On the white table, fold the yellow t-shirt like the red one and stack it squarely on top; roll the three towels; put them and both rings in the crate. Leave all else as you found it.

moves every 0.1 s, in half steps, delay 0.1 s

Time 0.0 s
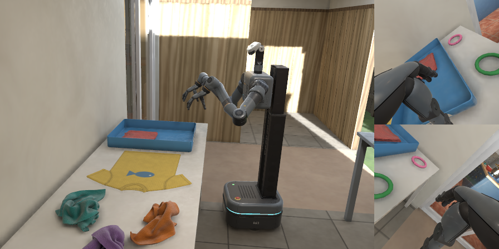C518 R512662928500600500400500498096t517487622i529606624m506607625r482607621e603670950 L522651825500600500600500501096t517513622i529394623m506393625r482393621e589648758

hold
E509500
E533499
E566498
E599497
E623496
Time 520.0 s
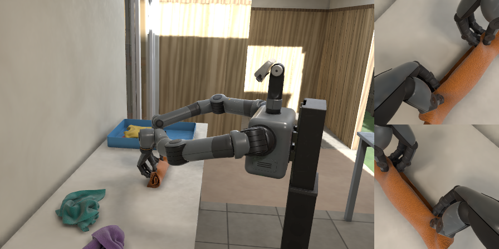C518 R468691673554584492417552483002t518539622i524558624m506558624r487553621e545609680 L462689632554584492576447462005t518463623i525441625m506441624r487446621e495624545

R473486498501496497500e473540444 L490502502499500492500
R474488500502496499500e475556437 L490502502499502492500
R501514508499502492500t504529485i498482492e482554434 L487504501500502494500t503468485m500510496
R507528512499506496500t502520492i499488496m500494498r500502500e496534469 L486504501501500504500t502478491i499514495m500507497r500499500
R493516509502502510500t500503499i500498499m500500499r499507500e516520535 L484504504501500514500t500495498i500503498m500500499r499494500
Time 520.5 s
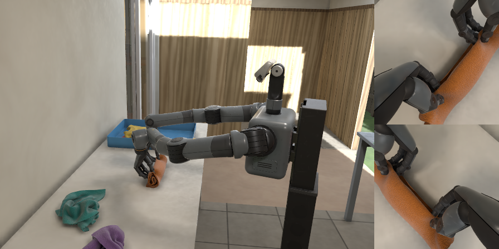C518 R463690673561579492421559482002t517539622i524558624m506558624r487553621e538620664 L459690633562578491570439462005t518463623i525441625m506442624r487446621e496625552

R487502505504500516500t499492501i500505500m500504500r499508499 L488502503502500516500t499506500i500497500m500496500r499492499
R493502505503500512500t499493501i500503500m500503500r499506500 L492502501501500513500t498505500i500499500m500498500
R493502503502500510500t499489500i501507500m500506500r499508500 L492504501502500510500t498509501i500495500m500495500r499493500
R489502500501500508500t500492500i500504500m500503500r500504500 L492504501501500508500i500497500
R492502501500500506500t500490500i501506500m500506500r499507500 L491504499500500506500t499509500i501493500m500493500r499494500
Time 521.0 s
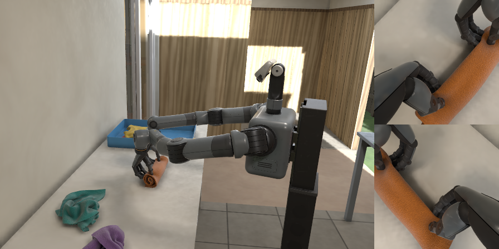C518 R461693674553585493416551484015t517531623i525562625m506563624r486562621e543623673 L455691634553584492576448461016t517470624i525437625m506437625r486438621e496625550

R492502501501500508500i500503500m500503500r500504500 L492500501502500510500t500503500i500498500m500498500r500497500
R491500504502500516500t500493500i500503500m500504500r500504500 L492500501502500516500t501502500i500497500m500497500r500497500
R491498504503500525500t500495500i500503500m500503500r500503500 L490500502503500523500i500498500m500498500r500497500
R491498504504502526500 L491498504503500525500e496492478
R490498502503502525500i500503500m500502500r500502500 L493498503503500525500t500501500i500498500m500498500r500497500
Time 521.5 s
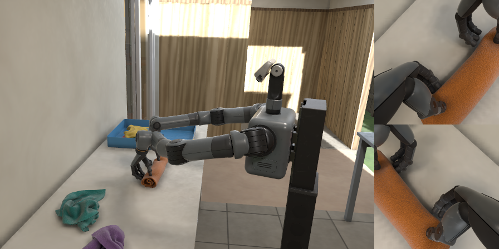C518 R458693675542591494410541484033t517520623i526569624m506569624r485569621e548625680 L452692634542591494582459461029t517476624i526431625m506431625r485431621e495625547

R490500502503500523500t499500500 L490500502505500524500
R492498501504500520500t499501500i500501500r500501500 L491500499504500520500
R496488501503500518500t499502500 L496490501502500516500
R501480502501500514500t500504500 L498478501501500514500
R503476501501500514500t501505500i500498500m500499500r500495500 L502476499501500514500
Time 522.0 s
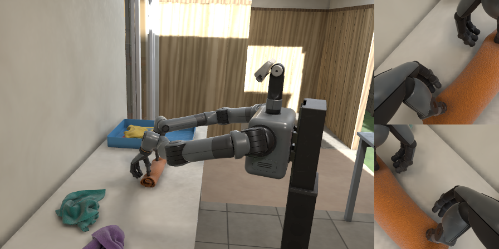C518 R455692675523597497404522486036t516518623i526571625m506571624r485571621e556627689 L450691634523597497589478460032t517477624i526429625m506429625r485428621e494624542

R502476499501500514500t500501500i500500501m500500501r500497500 L502476499503500514500
R502478499501500513500t500501500i500501500m500501500r500501500 L502478499503500514500
R502476499503500512500t500501500i500500499m500501500 L503476501501500513500r500501500
R502478499503500514500i500499500m500500499 L503476501501500513500
R503476501501500514500m500499500 L502476499503500514500
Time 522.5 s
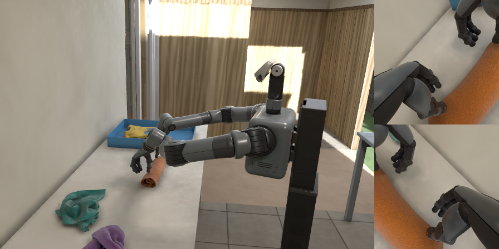C518 R455687675512599498402511486033t517522624i526571625m506571625r485570621e563626695 L450686634511599498591489459032t517477624i526429625m506429625r485428621e494622538

R502476499501500513500 L504478499503500512500
R506478498503500512500i500501500m500500501 L507480497501500513500r500499500
R520488496503500512500i500501500 L520486496501500513500e499494487
R536496494502500510500t500499500m500501500r500501500 L535494495502500510500t500501500i500499500m500499500e500496483
R543498494502500510500 L541496495502500510500e500500485
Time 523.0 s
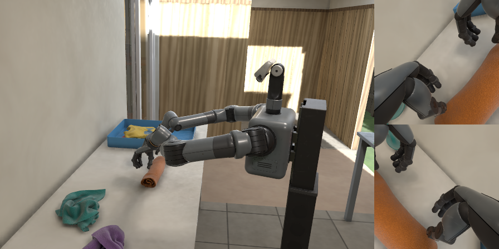C518 R457681675498600501401498486032t517523624i526571625m506571625r485571621e570626700 L451680634498600500591502459032t517477624i526429625m506429625r485429621e494621535

R543498494502500510500i500501500m500501500r500501500 L542498492502500510500r500499500
R540498493500498511500t500499500m500501500 L542498492502500510500
R540500493500498511500t500499500i500501500m500501500r500501500 L540500493500500511500t500501500i500499500m500499500r500499500
R540500493502500510500m500501500e545498516 L540500493500500511500r500499500
R536498492501500508500 L536498494501500508500
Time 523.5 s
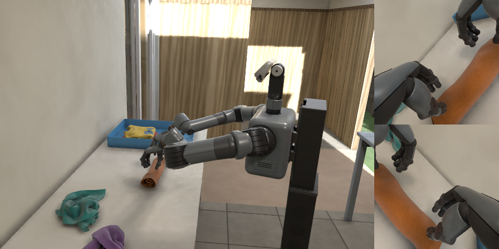C518 R468680673488599501402488485034t517521624i526572625m506572625r485572621e583628706 L462679632488599502591512460034t517478624i526428625m506428625r485428621e494622530

R520498496 L520498496
R506500498
L498502501
hold
hold
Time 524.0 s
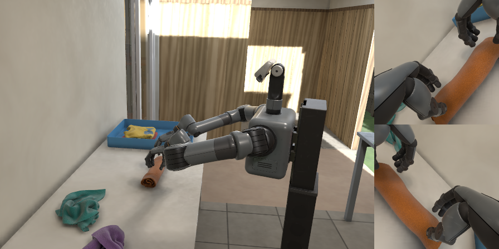C518 R472680672484599502402484485035t517521624i526572625m506573625r485573621e588627707 L466678632484599502590515460035t517479624i526427625m506427625r485427621e494623529

R514480503499504498500t500499500i500501500 L493480466499506498500
R526460507500508494500m500501500r500501500 L484462433498512494500t500501500i500499500m500499500r500499500e507458424
R533450506500510494500 L481454415499514492500e514448411
R533450502500510494500t500499500i500501500m500501500 L481454415499514492500t500502500e522450414
R533454506497508493500 L481456419497514493500
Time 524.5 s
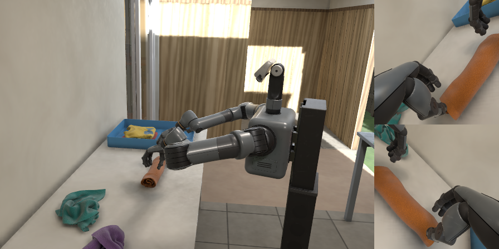C518 R477673673487599502401487490036t517520624i526573625m506573625r485574621e591623709 L464672620487599502588512453036t517479624i526427625m506426625r485426621e496616517

R532454509497508493500t500499500m500501500r500501500 L480456422497514493500i500499500m500499500
R531456507497510493500 L479454420497514493500
R532452505499510492500t500499500i500501500 L478454418497514493500r500499500
R532452505499508492500 L481454419497514493500
R533452506499508492500t500499500m500501500 L479454420500512494500t500501500i500499500
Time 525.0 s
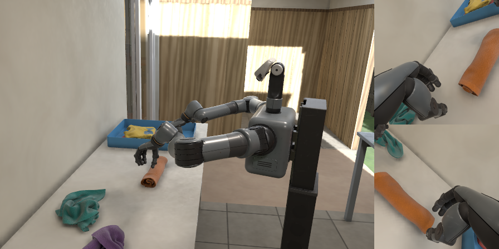C518 R485661675494600501400494499038t517520623i526574625m506574625r485575621e597613711 L458660599494600501581506442039t517481624i526426625m506425625r485426621e506603496

R532454509497510493500 L480454422500512494500
R529456508498508494500 L482458428497512493500
R519472503500504496500 L489472455498508494500
hold
L497502499
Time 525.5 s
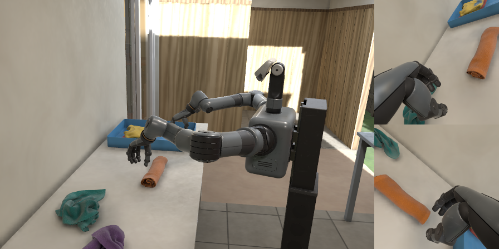C518 R493650677499600500400499506040t517519623i526575625m506575625r485575621e602606712 L454649580500600501575501433040t517481624i526425625m506425625r485425621e517593484

hold
hold
hold
hold
L501500497
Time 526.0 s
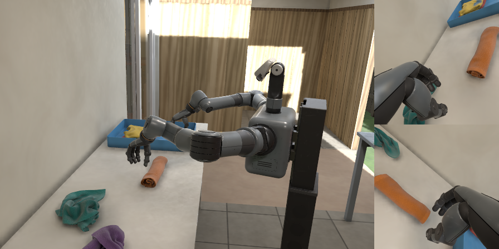C518 R493650677500600500400500506040t517519623i526575625m506575625r485575621e602606712 L454650580500600500575500433040t517481624i526425625m506425625r485425621e517593484

hold
L500500500
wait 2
B500500502
B500500509
B500500519
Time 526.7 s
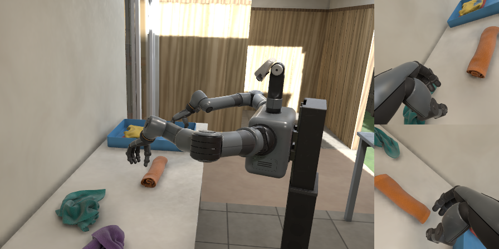C518 R493650677500600500400500506040t517519623i526575625m506575625r485575621e602606712 L454650579500600500575500433040t517481624i526425625m506425625r485425621e517593484

L501500497 B500500531
R499500496 B500500541
B500500550
L499500496 B500500557
R499498498 B500500564
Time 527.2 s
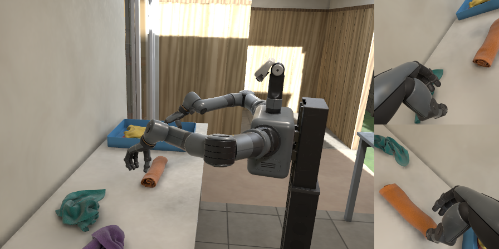C518 R482650663500600500400500494040t517519623i526575625m506575625r485575621e586606710 L455650561500600500582500443040t517481624i526425625m506425625r485425621e530593474

B500500569
L502500498 B500500574
R500500498 B500500578
B500500582
B500500583
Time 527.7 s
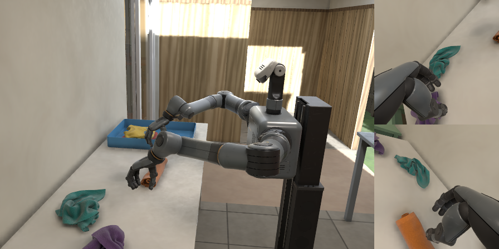C518 R465650628500600500405500469040t517519623i526575625m506575625r485575621e553606700 L465650523500600500594500466040t517481624i526425625m506425625r485425621e560593458

B500500582
B500500580
B500500577
B500500573
B500500567
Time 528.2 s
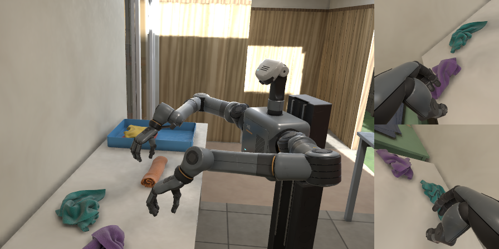C518 R457650583499600500419500442040t517519623i526575625m506575625r485575621e519606679 L489650483500600500600500495040t517481624i526425625m506425625r485425621e598593450

B500500561
R501500503 B500500553
B500500544
L499498502 B500500535
R498500503 B500500526
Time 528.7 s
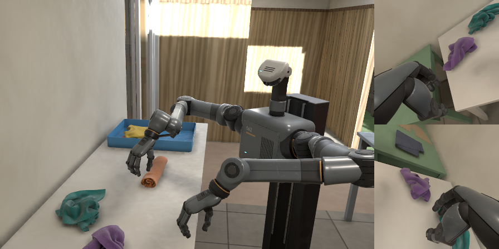C518 R460650551499600500433500426040t517519623i526575625m506575625r485575621e500606658 L513650460500600500599500517040t517481624i526425625m506425625r485425621e626593451

L498500503 B500500515
R500500504 L496500502 B502500505
B510500500
L497500501 B524500499
B539500499
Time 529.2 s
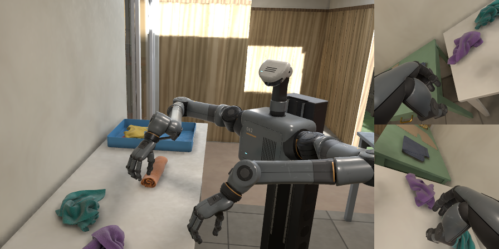C518 R461649544499600500437499422040t517519623i526575625m506575625r485575621e495606652 L518649455499600500597501522040t517481624i526425625m506425625r485425621e631593451

B550500500
B556500500
B556500500
R502498501 B550500500
B540500500
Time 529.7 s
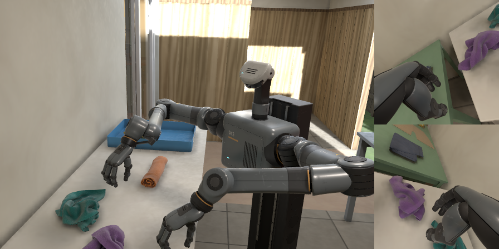C518 R438650529500600500437500422040t517519623i526575625m506575625r485575621e474606638 L495650440500600500598500522040t517481624i526425625m506425625r485425621e610593437

B526500500
B510500499
B501500493
B499500481
R502496504 L502496504 B499500466
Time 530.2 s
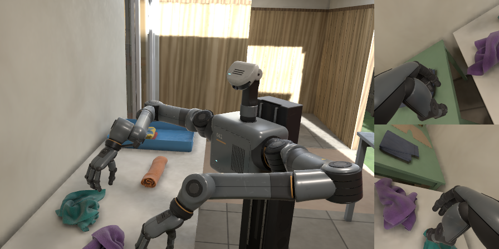C518 R428650523500600500437500423040t517519623i526575625m506575625r485575621e464606632 L484650434500600500598500522040t517481624i526425625m506425625r485425621e599593431

B500500454
R494504503498502499500 L492502502498502499500 B500500444
B500500436
R503498504500500500500 L503498504 B500500429
L503498503 B500500425
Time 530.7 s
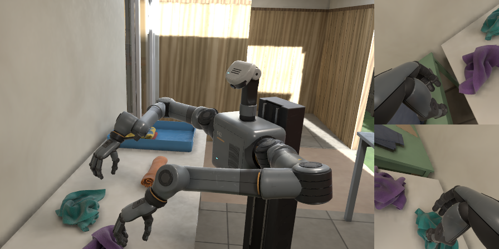C518 R424650549500600500424499435040t517519623i526575625m506575625r485575621e479606650 L464650452500600500600500504040t517481624i526425625m506425625r485425621e576593428

B500500422
B500500421
R500500502 B500500424
B500500428
B500500434
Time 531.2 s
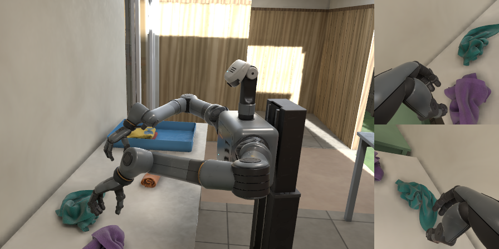C518 R428650592500600500409500459040t517519623i526575625m506575625r485575621e508606673 L439650487500600500597500475040t517481624i526425625m506425625r485425621e539593433

R502498498 B500500443
L500500498 B500500454
R500500496 B500500465
L502500496 B500500476
B500500489
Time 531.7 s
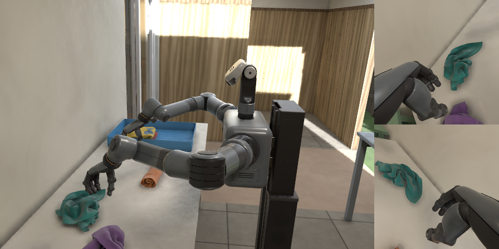C518 R438650620500600500402500478040t517519623i526575625m506575625r485575621e532606684 L427650516500600499590500456040t517481624i526425625m506425625r485425621e515593442

R500498496 L502500496
hold
hold
hold
hold
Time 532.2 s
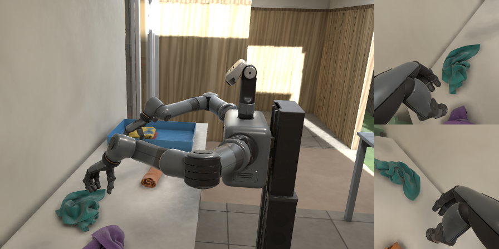C518 R439650622500600500402500480040t517519623i526575625m506575625r485575621e534606685 L427650518500600500589500455040t517481624i526425625m506425625r485425621e513593443

R480518486500512500500t500499500i500501500r500501500 L495514513503496506500i500501500
R461536472500526500500t500498500i500502500m500501500r500502500 L490528523505494511500t500499500
R452544465500532500500 L487538530505494511500
R450544465500532500500t500498500i500502500m500502500r500502500 L487538530505494511500r500501500
R452542465500530500500 L489534529506494513500
